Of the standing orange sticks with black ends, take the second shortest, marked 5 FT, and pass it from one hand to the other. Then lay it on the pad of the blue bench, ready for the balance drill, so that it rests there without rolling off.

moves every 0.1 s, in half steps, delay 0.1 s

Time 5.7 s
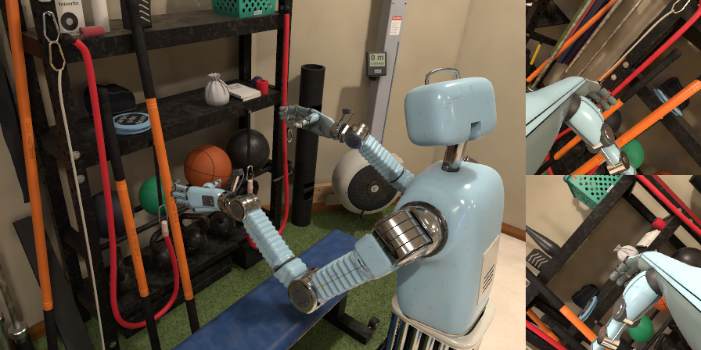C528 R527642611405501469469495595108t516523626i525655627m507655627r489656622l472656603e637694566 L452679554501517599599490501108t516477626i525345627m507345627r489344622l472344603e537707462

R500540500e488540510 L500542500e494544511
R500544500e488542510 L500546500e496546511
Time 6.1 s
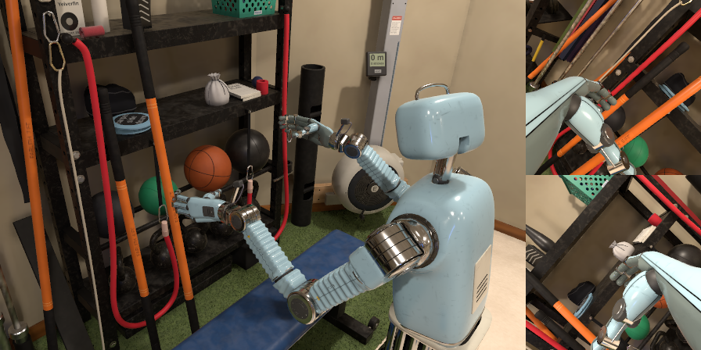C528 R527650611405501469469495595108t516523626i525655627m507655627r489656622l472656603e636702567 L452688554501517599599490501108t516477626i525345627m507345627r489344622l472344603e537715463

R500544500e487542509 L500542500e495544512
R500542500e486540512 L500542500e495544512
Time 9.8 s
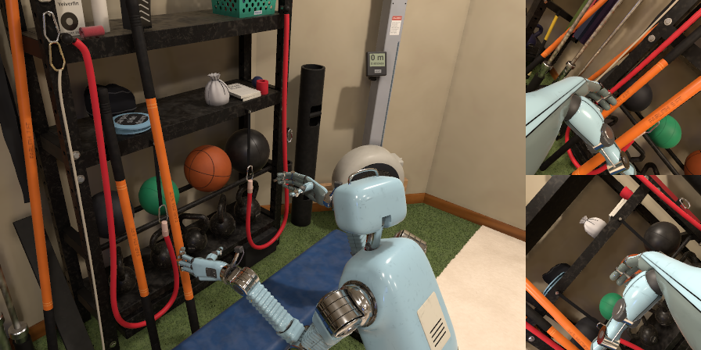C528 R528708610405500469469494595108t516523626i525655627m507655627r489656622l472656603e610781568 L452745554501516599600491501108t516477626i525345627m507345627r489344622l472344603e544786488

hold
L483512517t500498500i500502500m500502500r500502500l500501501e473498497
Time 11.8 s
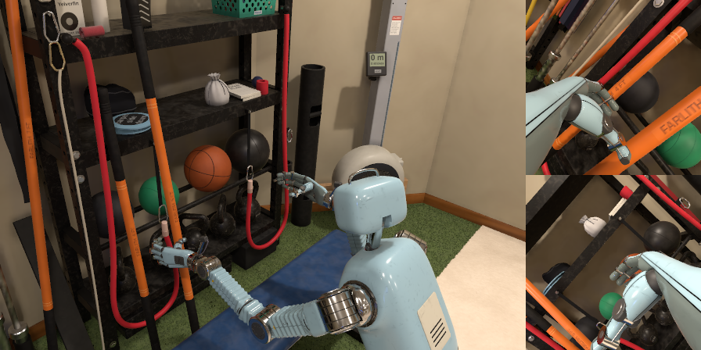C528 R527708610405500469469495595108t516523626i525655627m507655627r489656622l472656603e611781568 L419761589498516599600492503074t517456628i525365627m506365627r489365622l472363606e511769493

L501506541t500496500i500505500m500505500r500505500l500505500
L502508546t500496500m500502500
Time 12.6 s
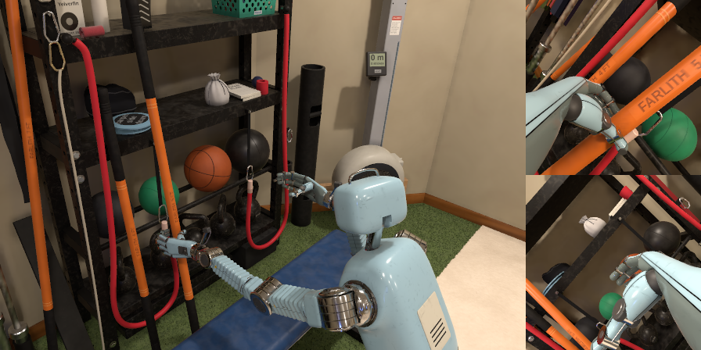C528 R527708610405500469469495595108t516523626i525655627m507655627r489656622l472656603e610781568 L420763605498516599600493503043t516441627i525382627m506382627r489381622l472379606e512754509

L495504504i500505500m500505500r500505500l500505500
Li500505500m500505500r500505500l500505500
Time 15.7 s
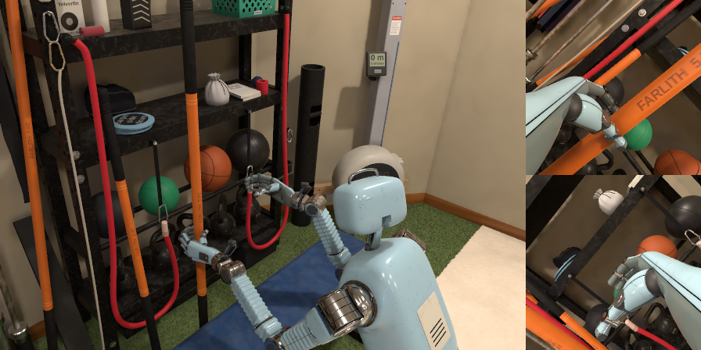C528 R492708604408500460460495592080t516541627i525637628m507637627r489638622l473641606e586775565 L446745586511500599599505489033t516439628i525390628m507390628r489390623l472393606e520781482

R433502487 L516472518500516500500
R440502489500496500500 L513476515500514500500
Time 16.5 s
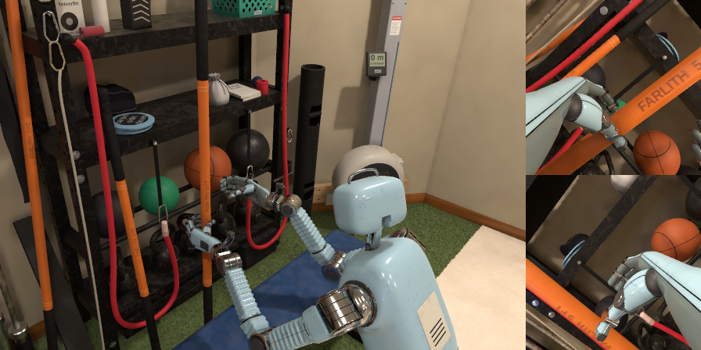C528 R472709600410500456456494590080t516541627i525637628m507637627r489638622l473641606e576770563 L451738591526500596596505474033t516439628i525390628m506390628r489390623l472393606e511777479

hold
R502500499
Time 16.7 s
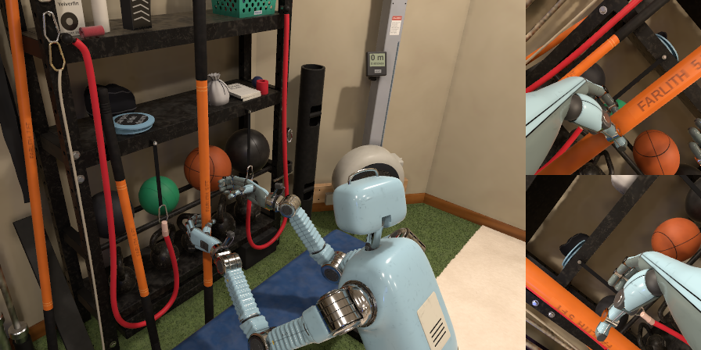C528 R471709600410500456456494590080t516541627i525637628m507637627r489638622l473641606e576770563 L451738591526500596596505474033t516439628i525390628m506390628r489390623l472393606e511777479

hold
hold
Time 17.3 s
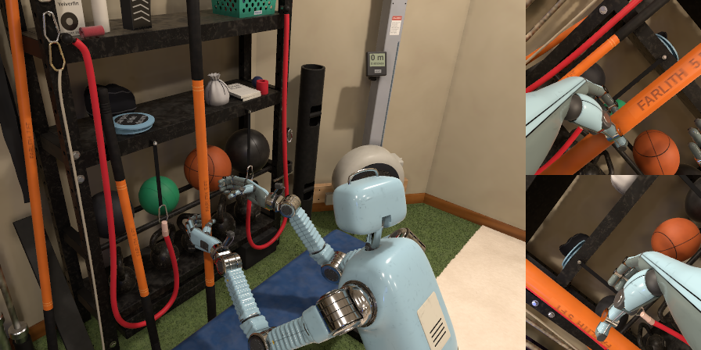C528 R472709600410500456456495590080t516541627i525637628m507637627r489638622l473641606e575770563 L451738591526500596596505474032t517439628i525390628m506391628r489391623l472393606e511777479

hold
R486500493498498501500t500505500i500495500m500495500r500494500l500495500
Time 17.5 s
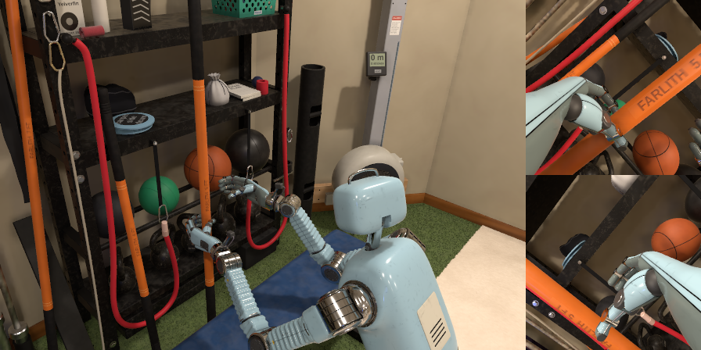C528 R472708600410500456456494590080t516541627i525637628m507637627r489638622l473641606e575770563 L452738591526500596596505474032t517439628i525390628m506391628r489391623l472393606e511777479

R473498487i500490500r500490500e477478504
R462496480t500505500i500495500m500495500r500495500l500495500e475472508
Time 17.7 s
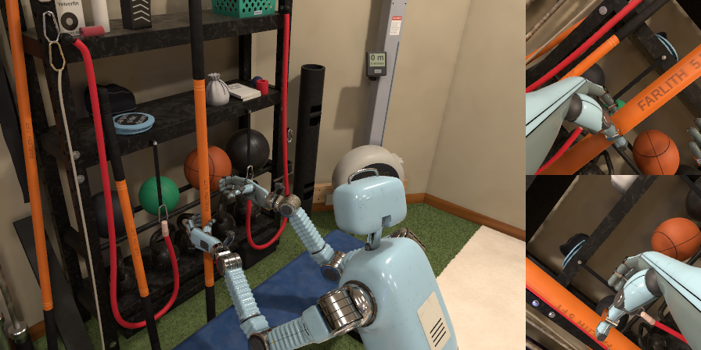C528 R470709600410499456456495590078t516542627i525636628m507636627r489637622l473639606e575769562 L452738591526500596596505474032t517439628i525390628m506391628r489391623l472393606e511777479

R458494478499500498500t500505500i500495500m500495500r500496500l500495500e475468511
R455496478t500504500m500495500r500498500l500495500e474466512
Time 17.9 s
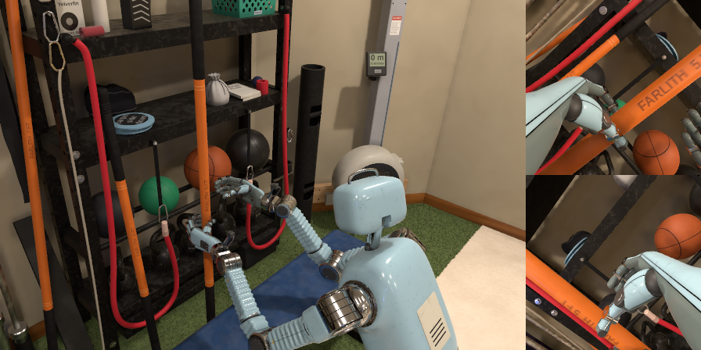C528 R465708597410499455455495589067t517547628i525630628m507632627r489630622l473635606e572766563 L452738591526500596596505474032t517439628i525390628m506391628r489391623l472393606e511777479

R456498477t500504500i500496500m500499500e474468509
R460500479t499501500i500500499m500499500e473472502
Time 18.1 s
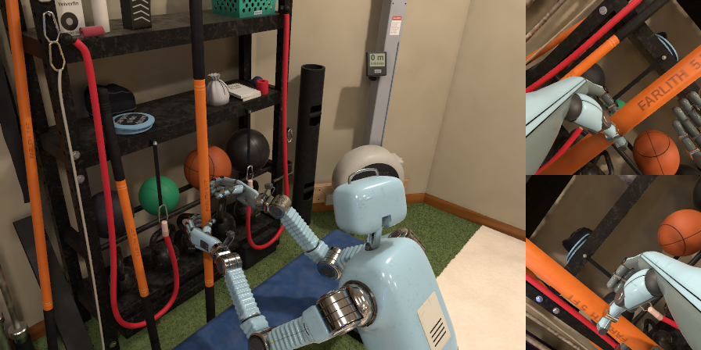C528 R461708595411500455455496589063t517549628i525628628m507629627r489629622l473632606e571765564 L451738591526500596596505474032t517439628i525390628m506391628r489391623l472393606e511777479

R465498480498500501500t500505500i500497500m500498500r500494500l500495500e476472502
R474498485t500505500i500495500m500495500r500495500e480476501
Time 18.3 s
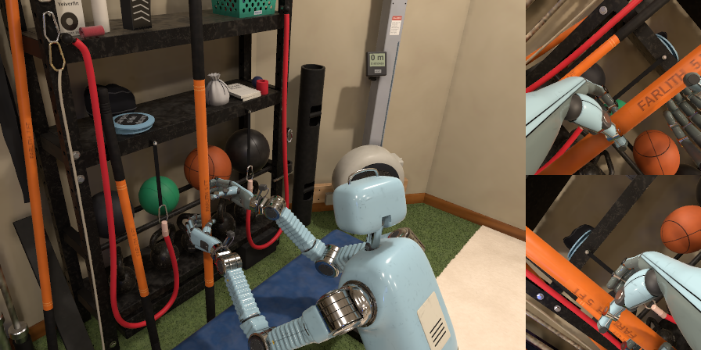C528 R456708593411500455455496589060t516551628i525627627m507629627r489628622l473630606e568763563 L451738591526500596596505474032t517439628i525390628m506391628r489391623l472393606e511777479

R485500492t500512499i500488500m500488500r500488500l500488500e484482500
R495500494t500511499i500488500m500488500r500488500l500488500
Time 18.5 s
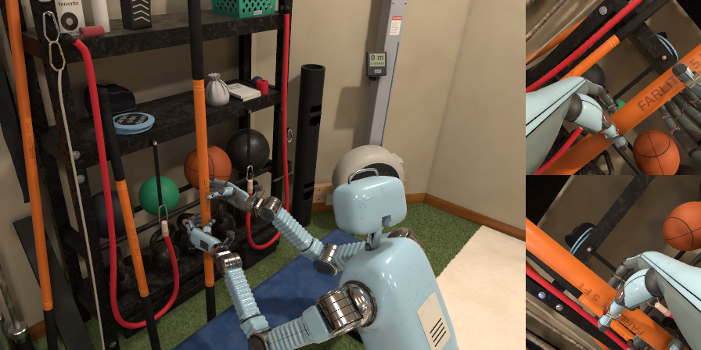C528 R452707591411499455455496589053t516555628i525623627m506625627r489623622l473626606e566761563 L451738591526500596596505474032t517439628i525390628m506391628r489391623l472393606e511777479

R500500497t500511499i500488500m500488500r500488500l500488500
Rt500502501i500501500m500488500r500493500l500488500
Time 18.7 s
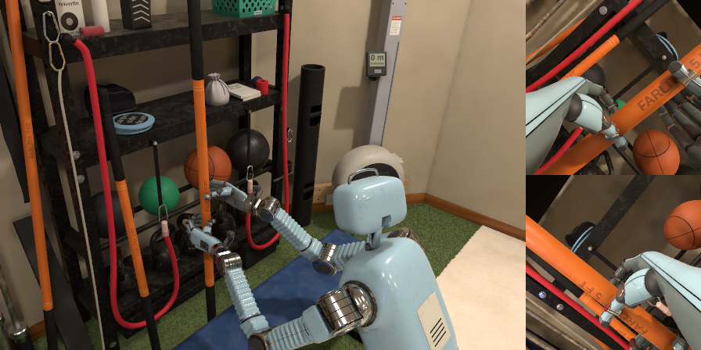C528 R452707591411499455455496589038t516562627i525616627m506616627r489615622l473616606e566761563 L451738591526500596596505474033t517439628i525390628m506391628r489391623l472393606e511777479

Rt500504500i500498500m500500499r500499500l500499500
Rt501513498i499493499m500499499r500498499
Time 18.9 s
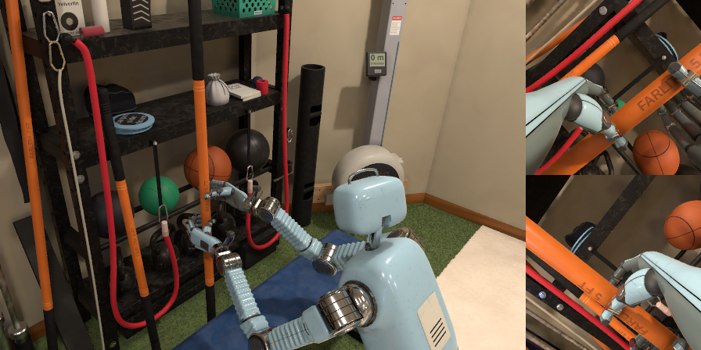C528 R452707591410499456456496590037t516561628i525616628m507613628r489613623l473610606e566761563 L452738591526500596596505474033t516439628i525390628m506391628r489391623l472393606e511777479

Rt501522496i499487498m500497498r500497499
Rt501521496i499486498m500494499l500501500
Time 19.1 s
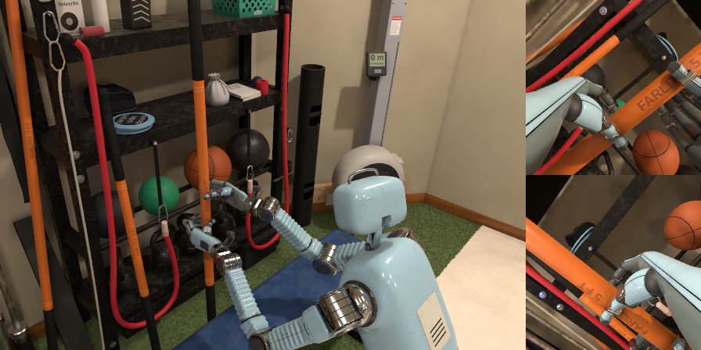C528 R452707591410499455455496589035t516563628i525615627m507615627r489615623l473612606e566761563 L452738591526500596596505474033t517439628i525390628m506391628r489391623l472393606e511777479

Rt501522495i499482497m500489498l500499500
Ri498481497
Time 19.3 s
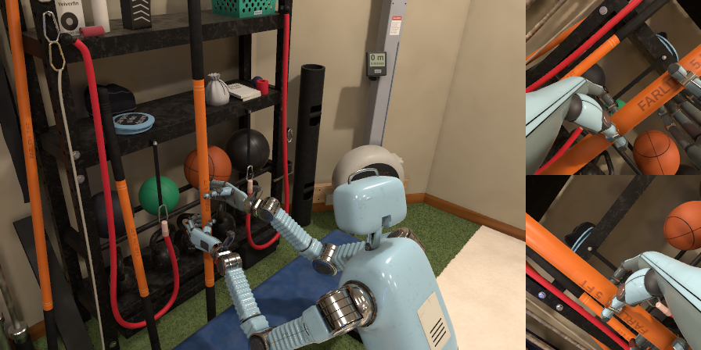C528 R452707591410499456456496590032t517567627i525616628m507615627r489615623l473614606e566761563 L451738591526500597596505474033t517439628i525390628m506391628r489391623l472393606e511777480

hold
Rl500499500
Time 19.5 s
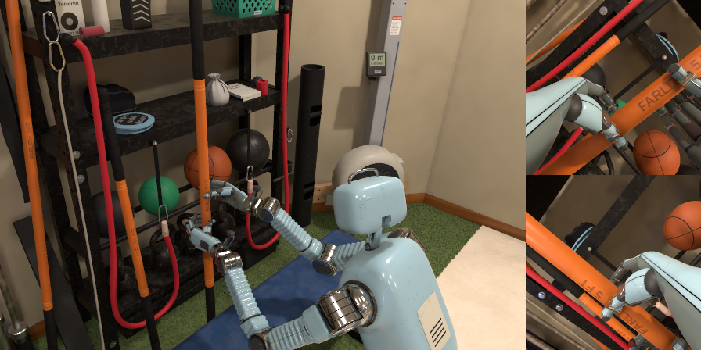C528 R452707591410499456456496590031t517568627i525616628m507615627r489615623l473613606e566761563 L451738591526500597596505474033t517439628i525390628m506391628r489391623l472393606e511777480

L502498499501502502500t500483497
hold
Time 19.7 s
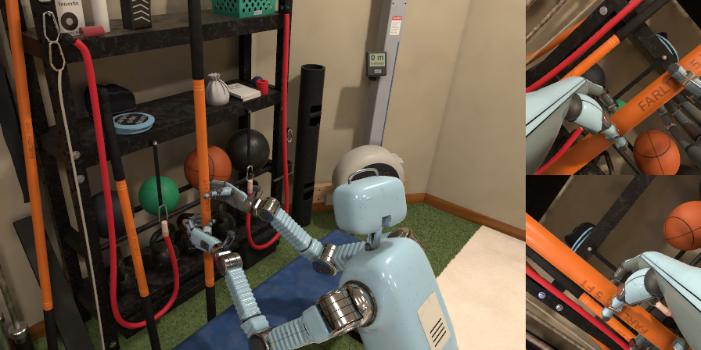C528 R452707591410499456456496590031t517568627i525616628m507615628r489615623l473613606e566761563 L452738591526500597596505474033t517439628i525390628m506391628r489391623l472393606e511777480

hold
L502500499t500487498i499513497m500507498r500503499
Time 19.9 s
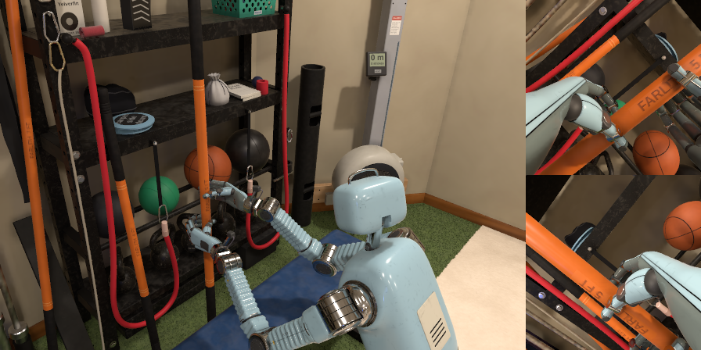C528 R452707591410499456456496590031t516568627i524616628m507615628r489615623l472612606e566761562 L451738591526500597596506474033t517440628i525390628m506391628r489391623l472393606e511777479

Lt500495499i499504499m500502499r500501500
Lt500501499i500499500m500499500r500499500l500499500
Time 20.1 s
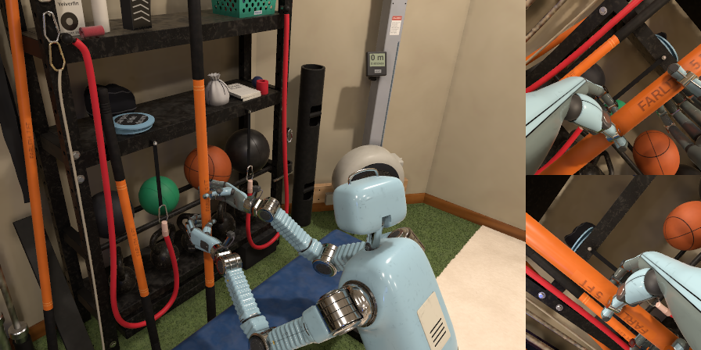C528 R452708591410499456456496590031t516568627i524616628m507615628r489615623l472612606e566761562 L451738591526500597596506474034t517441628i525390628m506391628r489391623l472393606e511777479

Lt500502499i500497500m500497500r500497500l500496500
Lt500503500i500495500m500495500r500495500l500494500
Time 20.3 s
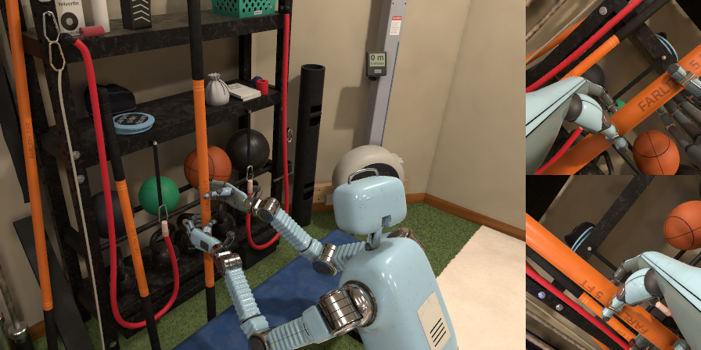C528 R452708591410499456456496590031t516568627i524616628m507615628r489615623l472612606e566761563 L452738591526500596596506474039t516443628i525387628m506389628r489389623l472392606e511777479

L500500500t500511500i500484499m500487500r500483499l500481500
Lt500519500i500476499m500478500r500478500l501478500
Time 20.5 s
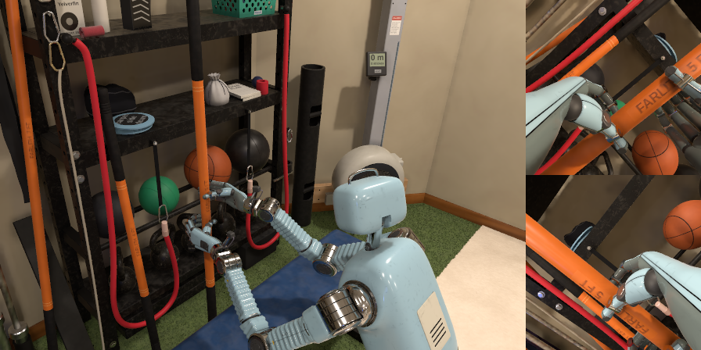C528 R452708591410499456456497590031t516568627i524616628m507615628r489615623l472612606e566761563 L452737591527500596596506473043t516444628i525384628m506386628r489386623l472388606e511777479

Lt500513499i500484499m500483499l500479500
Lt500504500i500495500
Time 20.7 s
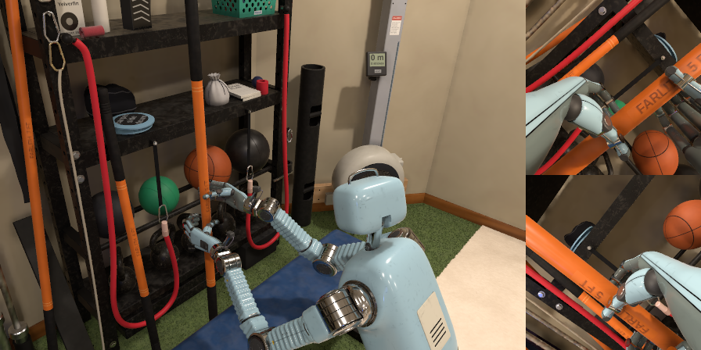C528 R452708591410499455455497589031t516568627i524616628m507615628r489615623l472612606e566761563 L451738591527500596596506473071t516456628i525367628m506371628r489370623l473371607e511777479

Lt500498500
L502500496m501500500
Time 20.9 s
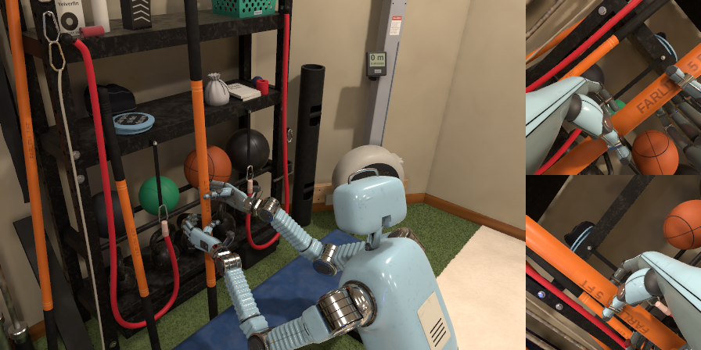C528 R452708591411499455455497589031t516568627i524616628m507615628r489615623l472612606e566761563 L451738591527500596596506473075t516457628i525366627m506367627r489366623l472363607e511777479

L497500479
L489500457t500499500
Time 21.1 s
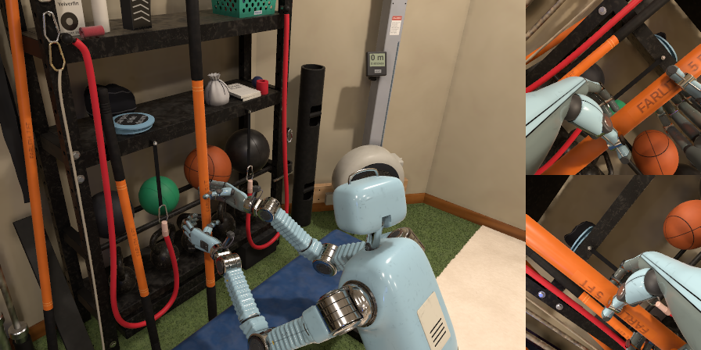C528 R452708591411499455455497589031t516568627i524616628m507615628r489615623l472612606e566761563 L452738590527500596596506473073t516456628i525367628m506367627r489366623l472363607e511777479

L480500430
L478498413500500500500
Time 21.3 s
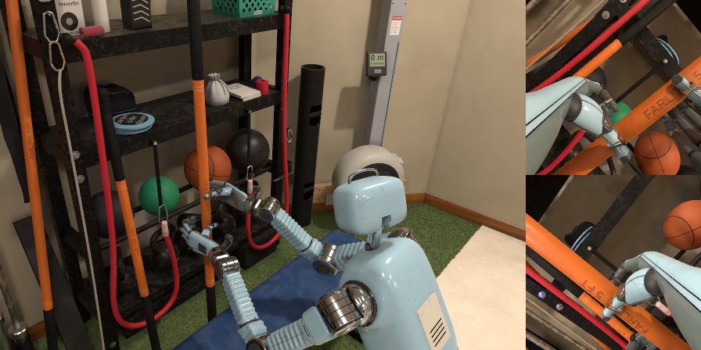C528 R452708591411499455455497589031t516568627i524616628m507615628r489615623l472612606e566761563 L450738584527500596596506473073t516456628i525367628m507367627r489366623l472363607e510777475

L482494402500498500500
L486486401500496500500t500506499i500494499m500494500r500494500l500494500
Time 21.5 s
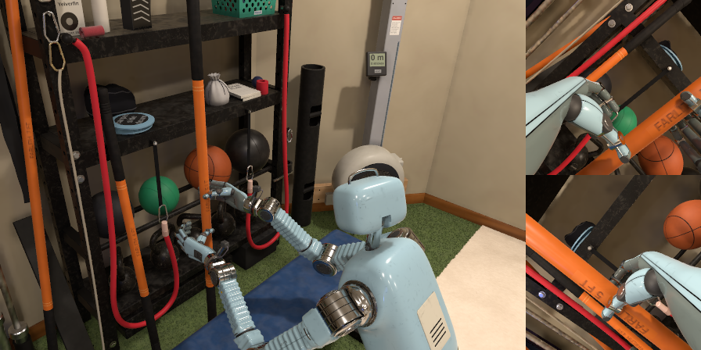C528 R452708591411499455455497589031t516568627i524616628m507615628r489615623l472612606e566761563 L447737574526500597596505474072t516456628i525367628m507367627r489366623l472363607e508778467

L487482403500494500500t500513501i500482500m500483500r500482500l500484499
L490478403501492502500t500519499m500482499l499480493e495494430
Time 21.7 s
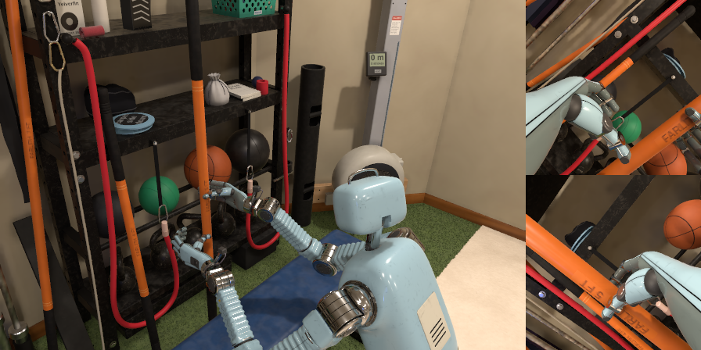C528 R452708591411499455455496589031t516568627i524616628m507615628r489615623l472612606e566761563 L445735561523501597597505477085t516461628i525359628m507359627r489358623l472354607e508779454

R503498500503500497500 L493476403501490502500t500516499i500487500m500485500l501492498e499494432
R504498502506500495500 L496474403502490499500t500512498i500494500r500493499l502501501e500492436
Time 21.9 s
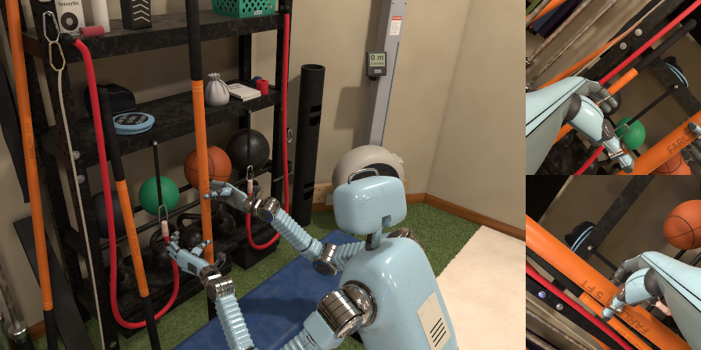C528 R452708591411499455455496589031t516568627i524616628m507615628r489615623l472612606e566761563 L444733553520500598598506480104t516470628i525350628m507350627r489349623l471344603e508779450

R505498503509500492500 L497472405502490499500l501502502e503490439
R505498503512500490500 L497470405501488502500r500497500l500499499e503488439
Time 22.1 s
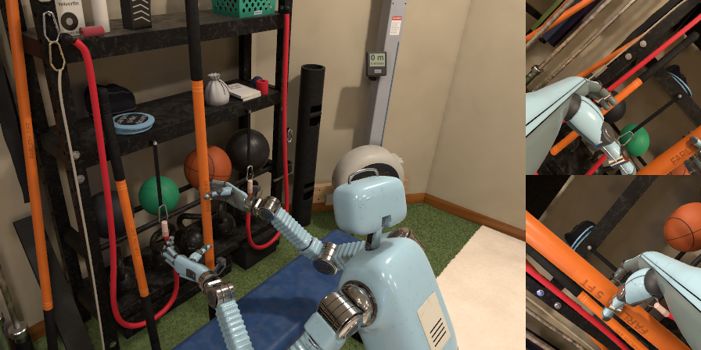C528 R452708592411503455455495589031t516568627i524616628m507615628r489615623l472612606e567760564 L443730542516500599599505484108t516477627i525346628m507345627r489346622l473346605e509779442

R508498503515500487500 L496470403501488502500
R509500508519500486500 L496472403500488500500t500500499
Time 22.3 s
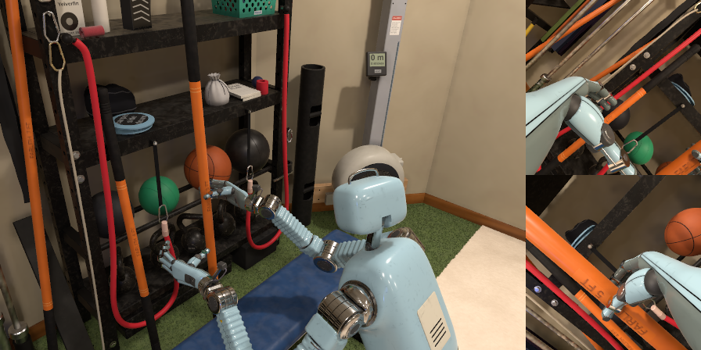C528 R453709592411508456455493589031t516568627i524616628m507615628r489615623l473612606e567759566 L443727532511500599599505489108t516478627i525345628m507344627r488344622l472345604e511778435

R509498508522500483500 L497470405500488500500t500499500
R511498509524500479500 L498472406502488499500
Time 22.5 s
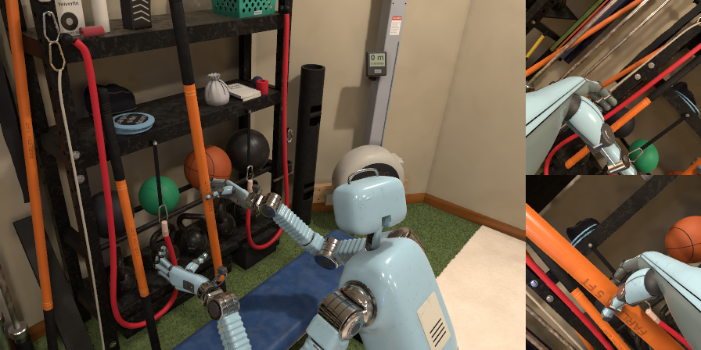C528 R454709593412517457455489588030t516568627i524616628m507615628r489615623l473612606e568758568 L442724521507500600600505493108t516478626i525345628m507344627r488344623l472344603e512777428

R512500508526500478500 L496474416503490500500
R513500509526498478500 L498478430501492502500
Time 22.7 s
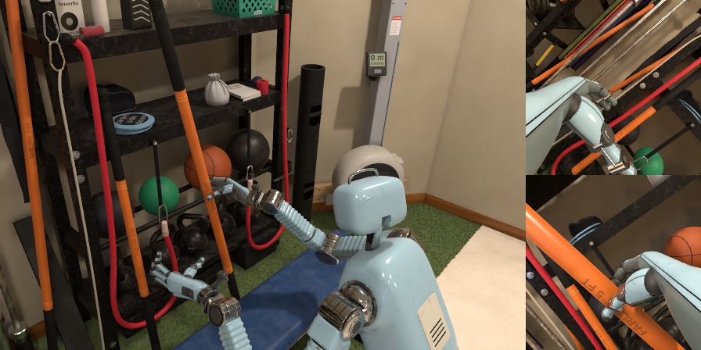C528 R455710594414530459453484587031t516568627i524616628m507615628r489615623l473612606e570755573 L441720509501500600600504499108t516477627i525345628m507344627r488344623l472344603e516775420

R511500509526498478500 L499486450501494502500
R511498509526500478500 L499490469501496502500
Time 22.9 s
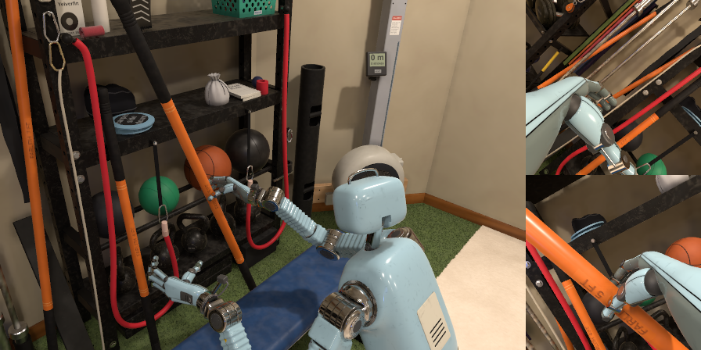C528 R456711595416539461451480585031t516568627i524616628m507615628r489615623l473612606e571753575 L441719505499500600600505501108t516477627i525345628m507344627r489344623l472344603e516774417

R512502508524500479500t502519495m499488496l500499500 L498496483500498500500
R514502507524498479500e508460530
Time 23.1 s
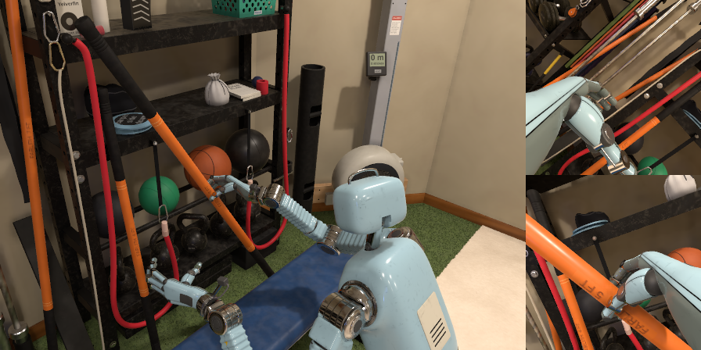C528 R457712596420549466450476583031t516568627i524616628m507615628r489615623l473612606e571750578 L441718502498500600600505502108t516477627i525345628m507344627r488344623l472344603e517774415

R515508505524498479500e509462529
R517510504524500479500e508466525
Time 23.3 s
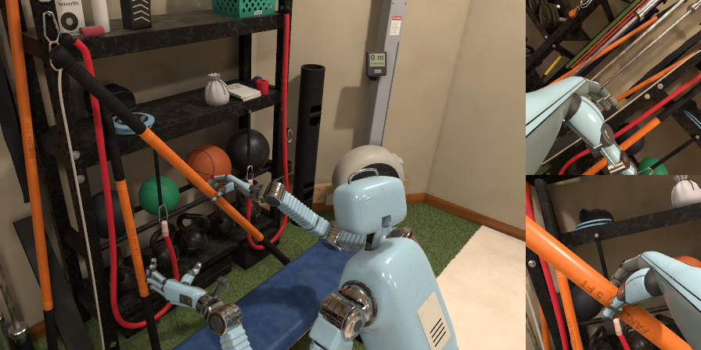C528 R459713598426561472447472580031t516568627i524616628m506615628r489615623l473612606e574746582 L441718502498500600600505502108t516477627i525345628m507344627r488344623l472344603e517773415

R520516499524500479500
R523520496524498479500
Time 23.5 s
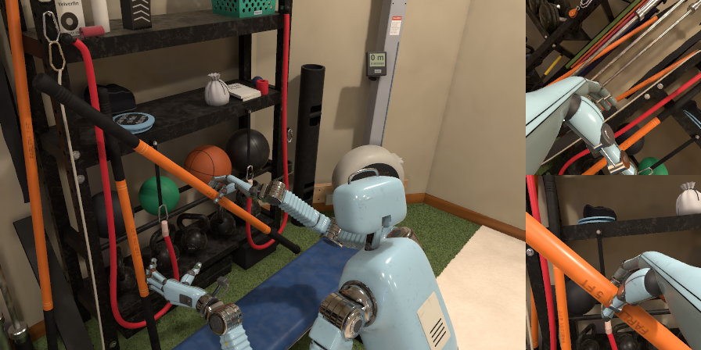C528 R460715598430567476445470578031t516568627i524616628m506615628r489615623l473612606e574745583 L441718502498500600600505502108t516477627i525345628m507344627r488344623l472344603e517773415

R527528495524498479500
R532536491524500479500
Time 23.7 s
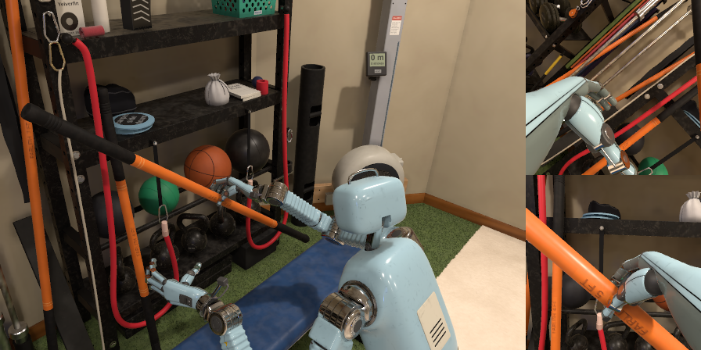C528 R464719598437576484441467574031t516568627i524616628m506615628r489615623l473611606e577744586 L441718502498500600600505502108t516477627i525345628m507344627r488344623l472344603e517773415

R539546484524500479500
R544554481524498479500
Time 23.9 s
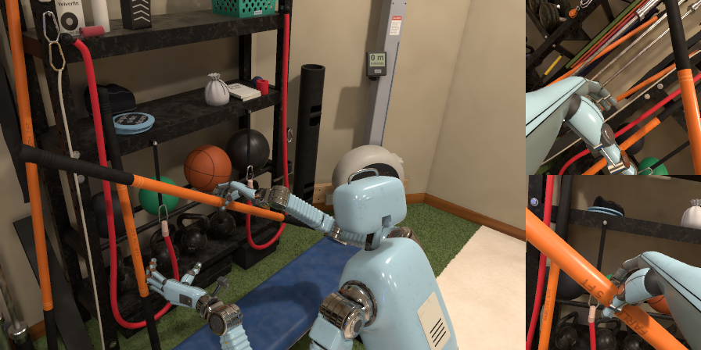C528 R468725597443582492439465571031t516568627i524616628m506615628r489615623l473611606e580746587 L441718502498500600600505502108t516477627i525345628m507344627r488344623l472344603e517773415

R548564477523498480500
R553570473521500482500e537512513
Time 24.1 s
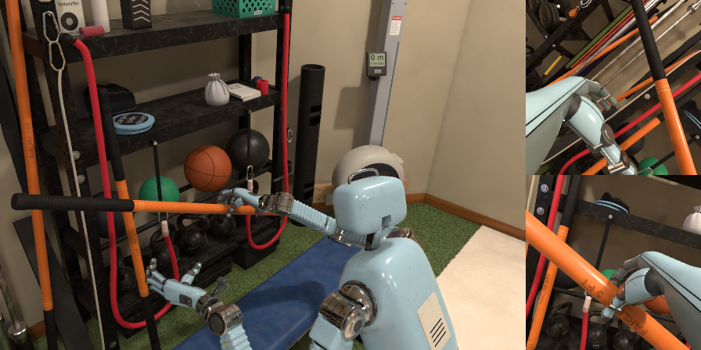C528 R474732595449586499436463567031t516568627i524616629m506615628r489615623l473611606e585749588 L441718502498500600600505502108t516477627i525345628m507344627r488344623l472344603e517773415

R555574469518500481500
R555572469517498483500
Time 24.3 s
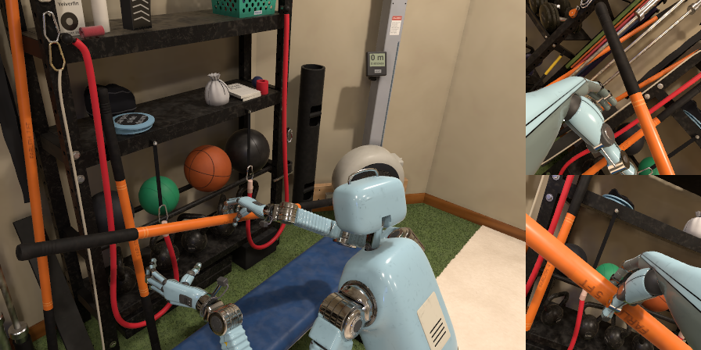C528 R478739592454588504434462565031t516568627i524616629m506615628r489615623l473611606e587750588 L441718502498500600600505502108t516477627i525345628m507344627r488344623l472344603e517773415

R552574468515498484500
R553574467514500485500
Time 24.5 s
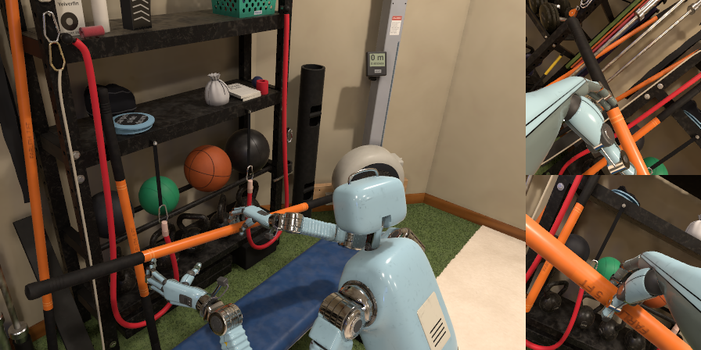C528 R486749588460591511431462562031t517568627i524616629m506615628r489615623l473611606e594756588 L441718502498500600600505502108t516477627i525345628m507344627r488344623l472344603e517773415

R554574464512500487500
R552574466509500487500e534518497
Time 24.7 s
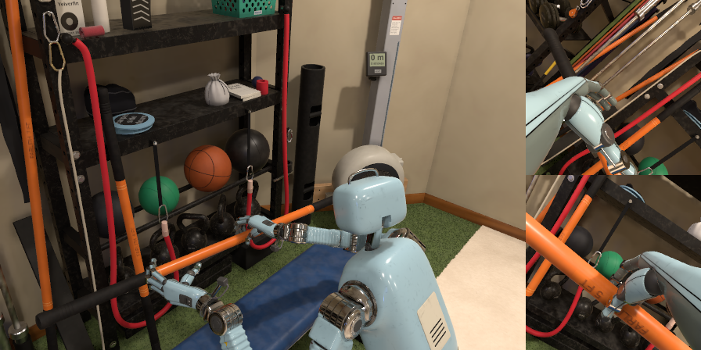C528 R490755586464592515430462560031t517568627i524616629m506615628r489615623l473611606e597758588 L441718502498500600600505502108t516477627i525345628m507344627r488344623l472344603e517773415

R552574466508500488500e533516495
R552572463506500489500e532522491
